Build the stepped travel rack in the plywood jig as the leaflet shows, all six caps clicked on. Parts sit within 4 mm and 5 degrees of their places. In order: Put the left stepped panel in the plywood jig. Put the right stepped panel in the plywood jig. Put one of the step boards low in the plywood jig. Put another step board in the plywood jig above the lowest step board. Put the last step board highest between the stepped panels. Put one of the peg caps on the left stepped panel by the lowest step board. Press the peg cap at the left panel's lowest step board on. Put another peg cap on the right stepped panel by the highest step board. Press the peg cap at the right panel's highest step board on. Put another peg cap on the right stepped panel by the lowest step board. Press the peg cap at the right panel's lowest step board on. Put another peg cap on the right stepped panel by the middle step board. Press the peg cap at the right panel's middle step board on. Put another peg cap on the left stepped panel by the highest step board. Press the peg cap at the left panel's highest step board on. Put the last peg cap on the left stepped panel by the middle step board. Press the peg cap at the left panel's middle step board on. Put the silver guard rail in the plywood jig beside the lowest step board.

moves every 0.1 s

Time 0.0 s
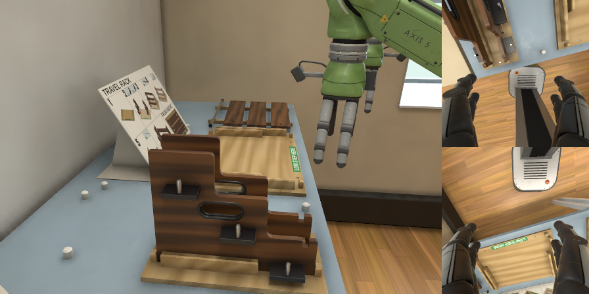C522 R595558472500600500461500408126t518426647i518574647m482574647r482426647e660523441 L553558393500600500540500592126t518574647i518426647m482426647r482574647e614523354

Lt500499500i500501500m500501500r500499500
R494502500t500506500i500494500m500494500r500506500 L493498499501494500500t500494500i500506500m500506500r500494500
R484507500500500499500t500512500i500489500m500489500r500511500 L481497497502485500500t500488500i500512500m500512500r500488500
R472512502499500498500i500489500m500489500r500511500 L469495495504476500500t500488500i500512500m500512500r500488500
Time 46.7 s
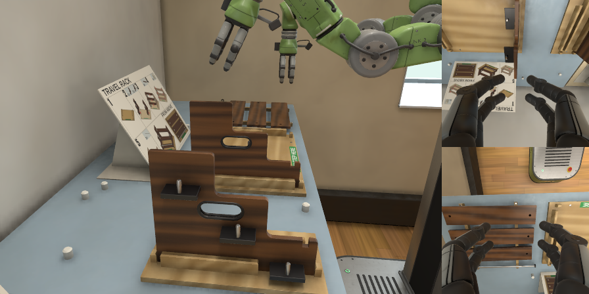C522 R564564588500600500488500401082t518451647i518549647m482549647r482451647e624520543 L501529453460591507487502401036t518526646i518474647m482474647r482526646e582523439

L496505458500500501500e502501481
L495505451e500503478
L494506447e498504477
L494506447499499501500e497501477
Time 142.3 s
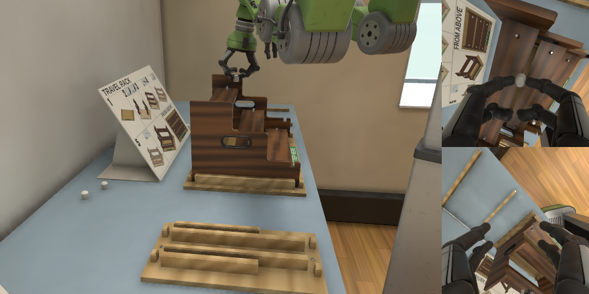C522 R556542573500600500566500425082t518451646i518549647m482549647r482451647e585504505 L510553524483599502597517515013t518522636i518493642m482489609r482511608e533504447

L480489542497520500500e486467542
L484498533498516500500
L489510523499511500500
L495519511501506500500
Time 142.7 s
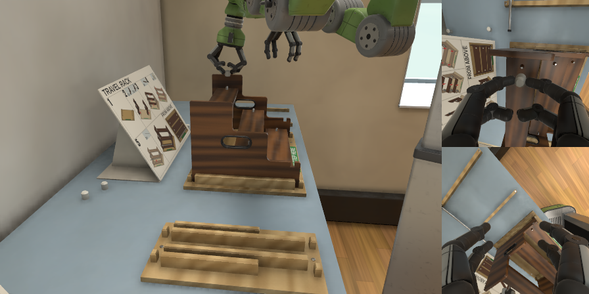C522 R556542573500600500566500425082t518451646i518549647m482549647r482451647e585504505 L502552539483599500598517491013t518522636i518493642m482489609r482511608e528491462

L499523502
L501518498501501500500
hold
hold
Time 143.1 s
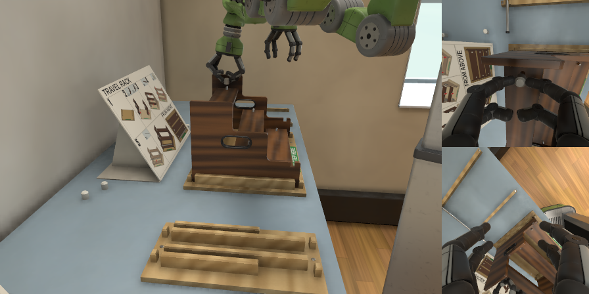C522 R556542572500600500566500425082t518451646i518549647m482549647r482451647e585504505 L502558540484599501598516489013t518522636i518493642m482489609r482511608e528494463

Re499499502 Le500505500
L500500498501500500500
hold
hold
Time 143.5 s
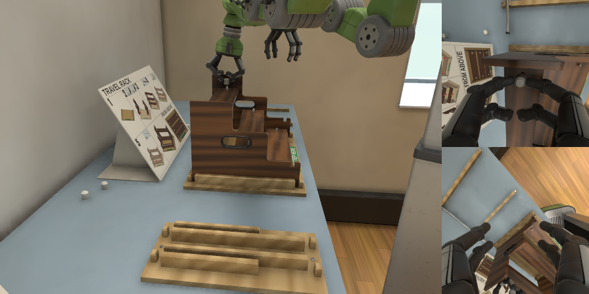C522 R556542573500600500566500425082t518451646i518549647m482549647r482451647e585504505 L502559540483599502598517489013t518522636i518493642m482489609r482511608e528496463

L501499498
hold
L501500498e500493501
L501503498
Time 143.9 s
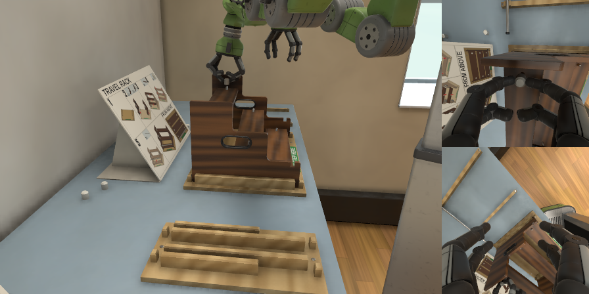C522 R556542573500600500566500425082t518451646i518549647m482549647r482451647e585504505 L502559540484599502598517489013t518522636i518493642m482489609r482511608e528495463

L501504498
L501506498
L500505498
L500507498
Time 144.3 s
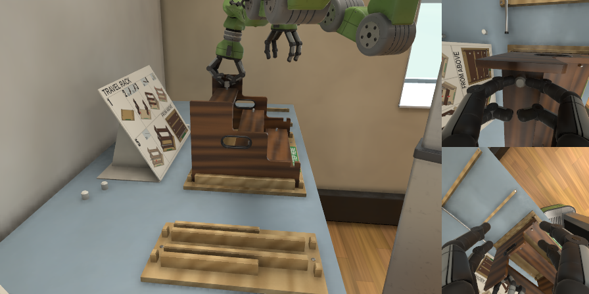C522 R556542573500600500566500425082t518451646i518549647m482549647r482451647e585504505 L502561540483599502598517489013t518522636i518493642m482489609r482511608e528495463

L500507497
hold
hold
Lt500498501i500496500
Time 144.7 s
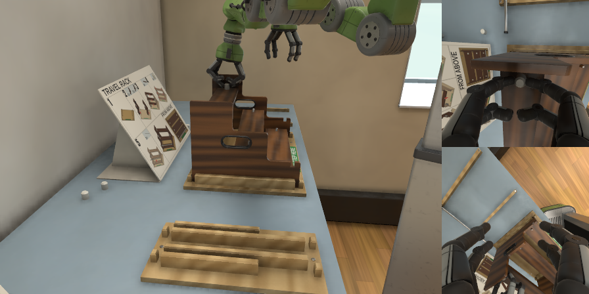C522 R556542572500600500566500425082t518451646i518549647m482549647r482451647e585504505 L502563540484599502598517489013t518522636i518493642m482489609r482511608e528496463

Lt500497501
Lt500495500
L500500498t500494499i500497499
Lt500495498i500496499
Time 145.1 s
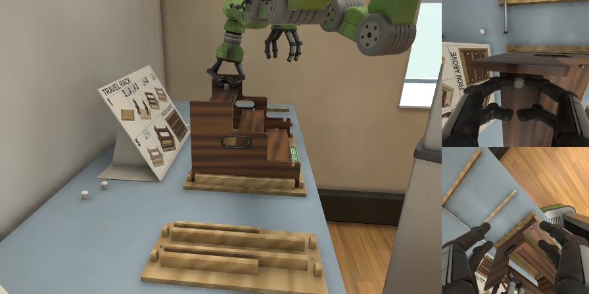C522 R556542572500600500566500425082t518451646i518549647m482549647r482451647e585504505 L502563540484599502598516489015t518520637i518489642m482489609r482511608e528496463

Lt500497498i500496500
Lt500500499i500494501
Lt500502499i500494501
Lt500503499i500494501
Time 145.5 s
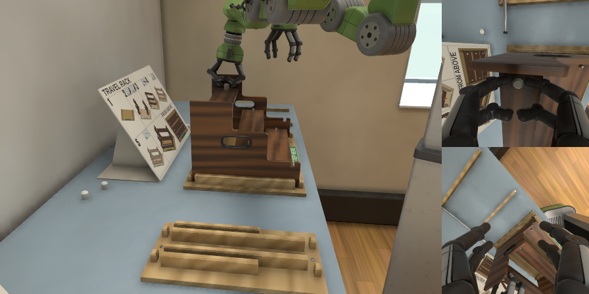C522 R556542573500600500566500425082t518451646i518549647m482549647r482451647e585504505 L502564540484599502598516488021t518520636i518483642m482489609r482511608e528496463

Li500495501
hold
Lt500498499
Lt500496499
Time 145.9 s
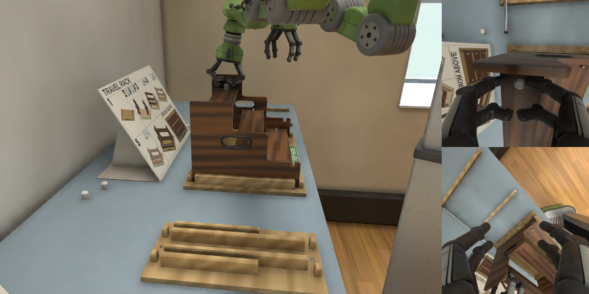C522 R556542573500600500566500425082t518451646i518549647m482549647r482451647e585504505 L502564540484599502598517489027t518522635i518479643m482489609r482511608e528496463

Lt500494499
L501498497t500493499
L500498496
hold
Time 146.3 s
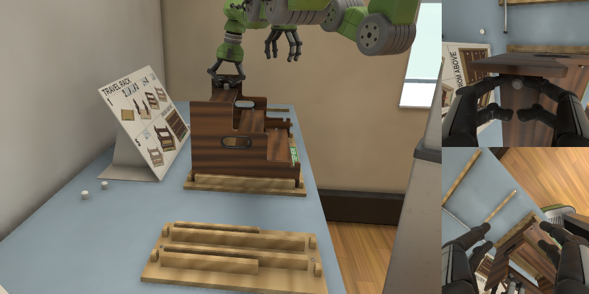C522 R556542573500600500566500425082t518451646i518549647m482549647r482451647e585504505 L503563540484599502598517489023t518518635i518479643m482489609r482511608e528496463

Lt499498499
L499499497t499500499
Lt500502499
L500498497t500504499
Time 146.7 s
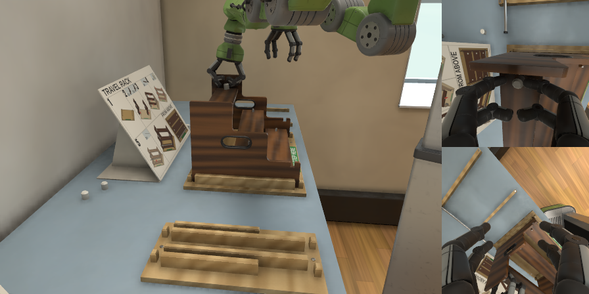C522 R556542573500600500566500425082t518451646i518549647m482549647r482451647e585504505 L502563540483599502598517489024t518519635i518479643m482489609r482511608e528496463

L501491497t501504499
L504485497
L511483497500500499500t501500501i500500501
L517487496t500498502i500502501
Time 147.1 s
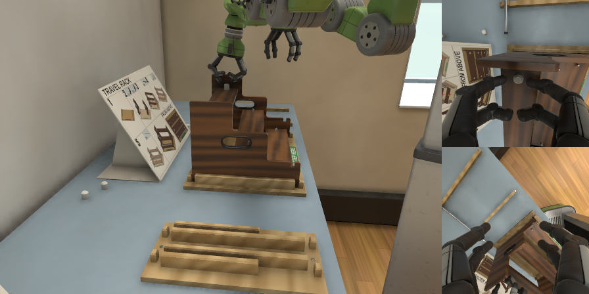C522 R556542572500600500566500425082t518451646i518549647m482549647r482451647e585504505 L504559540484599502598516489028t519523634i518478643m482489609r482511608e529495462

L517493495499500498500i500503501
L514499496i500502501
L507501497i500501501
Lt500500501i500500501
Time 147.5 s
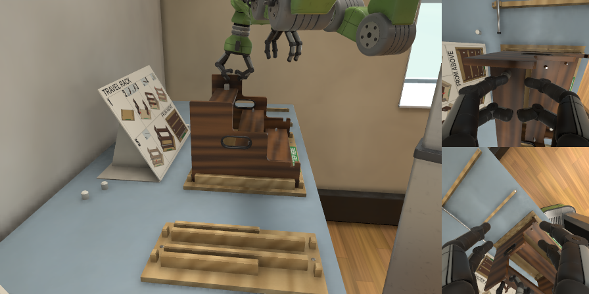C522 R556542573500600500566500425082t518451646i518549647m482549647r482451647e585504505 L510558539486599501598514489024t518521636i518480644m482489609r482511608e531495462

Li500500501
Li500499501
Li500499501
L500502498i500499501
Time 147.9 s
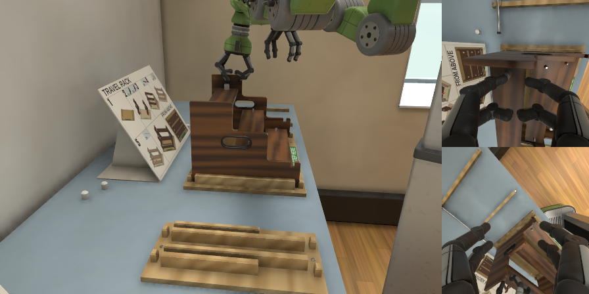C522 R556542572500600500566500425082t518451646i518549647m482549647r482451647e585504505 L509558539486599501598514489025t518521637i518479646m482489609r482511608e531495462

L500505498
L500506498
L500506498
L501508497i500499501
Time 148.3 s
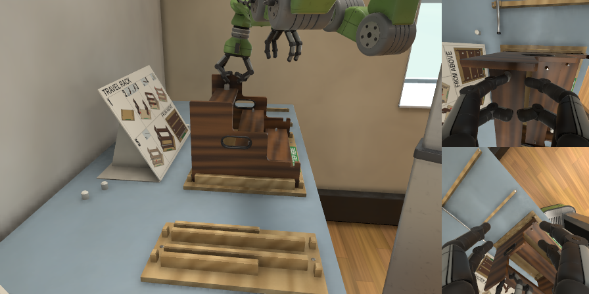C522 R556542572500600500566500425082t518451646i518549647m482549647r482451647e585504505 L509559540485599502598515489025t518521637i518480645m482489609r482511608e531496462

L501509497500500499500i500500501
L501509497i500501501
Li500503501
Li500504501
hold
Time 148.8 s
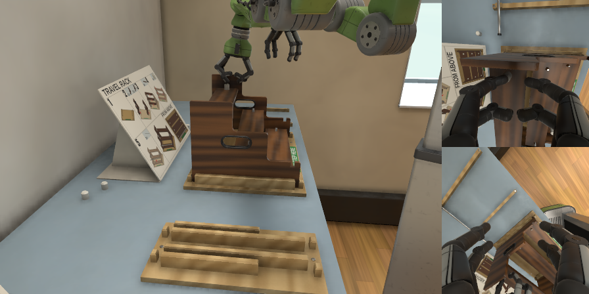C522 R556542572500600500566500425082t518451646i518549647m482549647r482451647e585504505 L509560540485599503598515489024t518521637i518481645m482489609r482511608e531497462

L501507496
L501504496
L502500496
L502496496
L501494496i500501501
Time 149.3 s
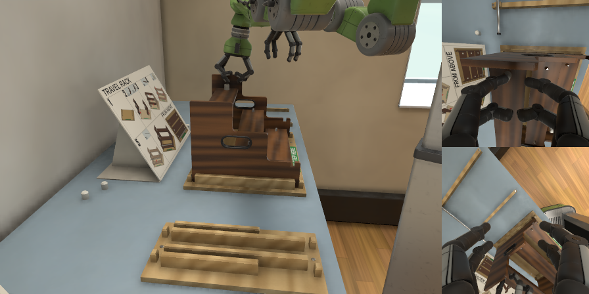C522 R556542573500600500566500425082t518451646i518549647m482549647r482451647e585504505 L509559540486599502598514489023t518521637i518482646m482489609r482511608e531496462

L500494497i500498501
hold
Li500497500
hold
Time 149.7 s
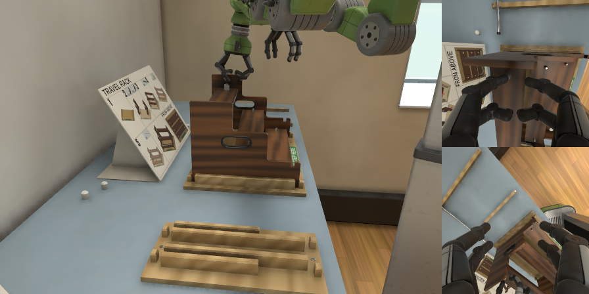C522 R556542572500600500566500425082t518451646i518549647m482549647r482451647e585504505 L509558539486599501598514489025t518521637i518480647m482489609r482511608e531495462

L500500498
L500502498
L500504498
L500505497
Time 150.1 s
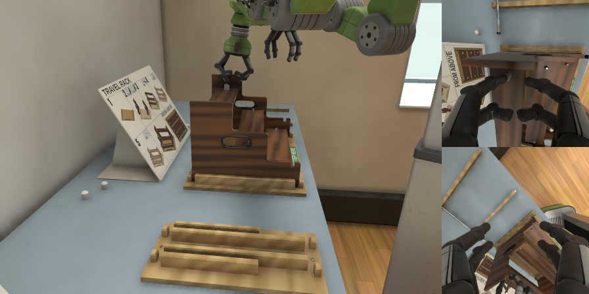C522 R556542573500600500566500425082t518451646i518549647m482549647r482451647e585504505 L509559539486599501598514489026t518521637i518479647m482489609r482511608e531496462

L500505497
L501507497
L501508497i500499501
L501508497
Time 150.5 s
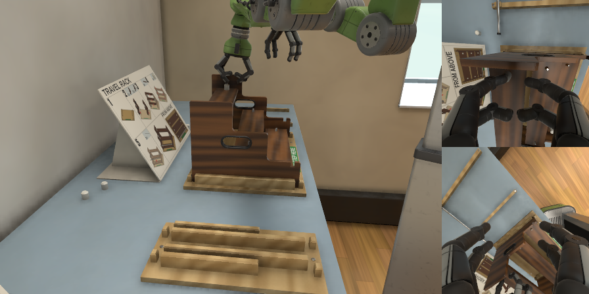C522 R556541572500600500566500425082t518451646i518549647m482549647r482451647e585504505 L509559540486599503598514489026t518521637i518479645m482489609r482511608e531496462

Li500501501
Li500503501
Li500504501
L501506496i500502501
L501499496i500502501
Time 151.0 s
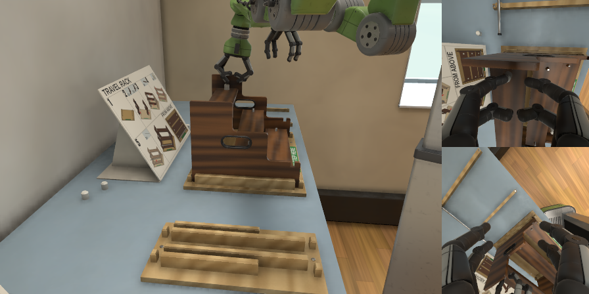C522 R556542572500600500566500425082t518451646i518549647m482549647r482451647e585504505 L509559540485599503598515489025t518521637i518480645m482489609r482511608e531496462

L499493496
L489493498499500501500i500501501
L481497498500500503500i500499501
L485507497i500498500
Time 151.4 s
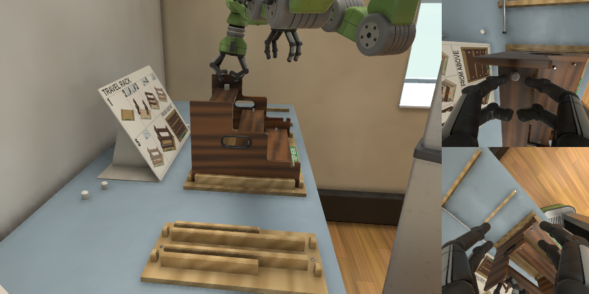C522 R556542573500600500566500425082t518451646i518549647m482549647r482451647e585504505 L504558540483599501598517489024t518521637i518480647m482489609r482511608e529495462

L493512498501500501500i500498500
L498512498
L499508498
L500504498
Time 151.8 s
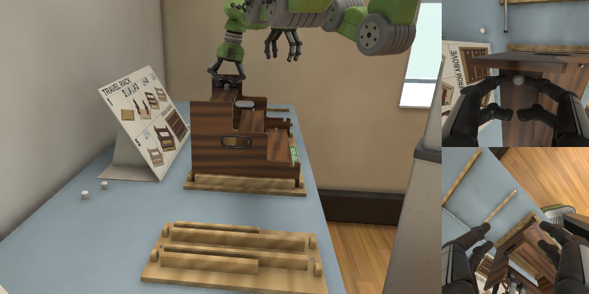C522 R556542573500600500566500425082t518451646i518549647m482549647r482451647e585504505 L503563540483599502598517489026t518521637i518479647m482489609r482511608e528497462

L500501498
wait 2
Li500502501
Li500505499
hold
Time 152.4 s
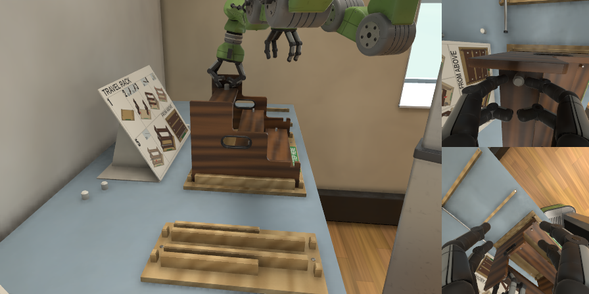C522 R556542572500600500566500425082t518451646i518549647m482549647r482451647e585504505 L503563540483599502598517489023t518521637i518481647m482489609r482511608e528497462

Li500505499
Li500505498
Li500505498
Li500505498
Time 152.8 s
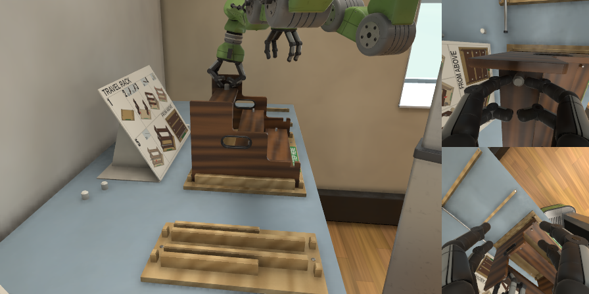C522 R556542573500600500566500425082t518451646i518549647m482549647r482451647e585504505 L503563540483599502598517489018t518521637i518487645m482489609r482511608e528497462

Li500505498
Li500504498
Li500504498
Lt500500499i500504498
hold
Lt500501499
L501498498t500500499
L501496498t500499499
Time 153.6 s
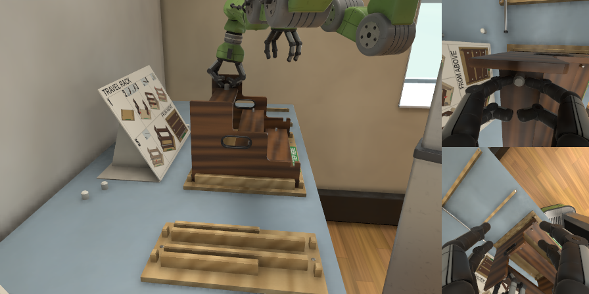C522 R556542573500600500566500425082t518451646i518549647m482549647r482451647e585504505 L502563540483599502598517489015t518522636i518490643m482489609r482511608e528497462

L501495497t500499500
L501495497
hold
Lt500500501
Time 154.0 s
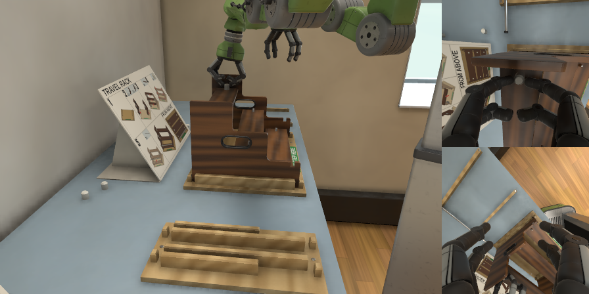C522 R556542573500600500566500425082t518451646i518549647m482549647r482451647e585504505 L503562540483599502598517489016t518521637i518489643m482489609r482511608e528497462

hold
hold
Li500498500
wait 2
L500499498i500498500
hold
Li500498500
Li500496501
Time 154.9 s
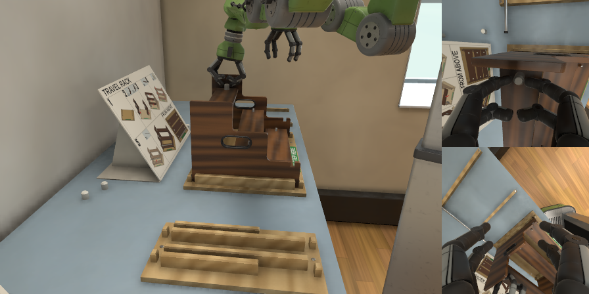C522 R556542573500600500566500425082t518451646i518549647m482549647r482451647e585504505 L503562540483599502598517489018t518521637i518487643m482489609r482511608e528496462

Li500495502
hold
Li500496501
Li500496501
Li500497501
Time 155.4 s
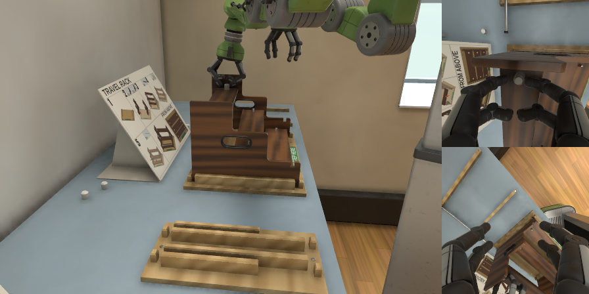C522 R556542573500600500566500425082t518451646i518549647m482549647r482451647e585504505 L503562540483599502598517489024t518521637i518481645m482489609r482511608e528496462

R502499498 L501496497
R508499500502500500500 L501484497i500499501
R515499501503500500500 L500473495500499500500
R522500502504500500500 L491475484501495500500
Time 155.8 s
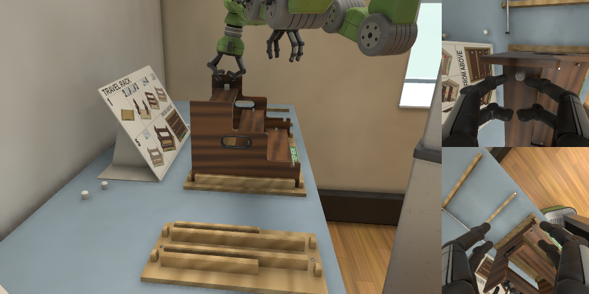C522 R559542573500600502566502425082t518451646i518549647m482549647r482451647e586505504 L503556539483599502598517489026t518521637i518479646m482489609r482511608e528495461

R528500502505500499500 L482485469503491500500
R531500502506500499500e511513495 L474498458504488500500e495513481
R532499503506500499500 L470507454504486500500
R533501503505500499500 L468511452504485500500
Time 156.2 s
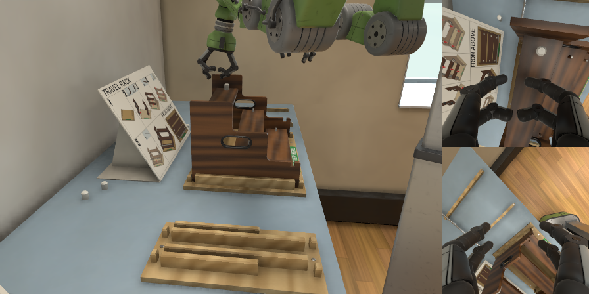C522 R572542575501600510566507425082t518451646i518549647m482549647r482451647e592510501 L493554525482598505598517506026t518521637i518479647m482489609r482511608e525501448

R533502503504500499500 L469513452504485500500
R534500503505500499500 L469511454504485500500
R534500502505500499500 L469512453504486501500
R534500502504500499500 L469511452504486502500
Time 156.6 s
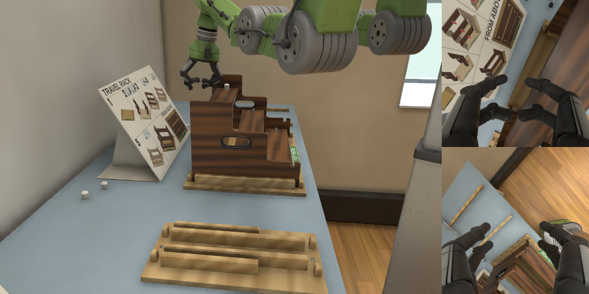C522 R586543578501599516566512426082t518451646i518549647m482549647r482451647e597513498 L480559506481598508595516527026t518521637i518479647m482489609r482511608e523512431

R533500502504500499500 L470511452504486502500
R533500502505500499500 L470512452504487502500
R533501502505500498500 L470512453504487502500
R533500503505500498500 L471512453504487503500
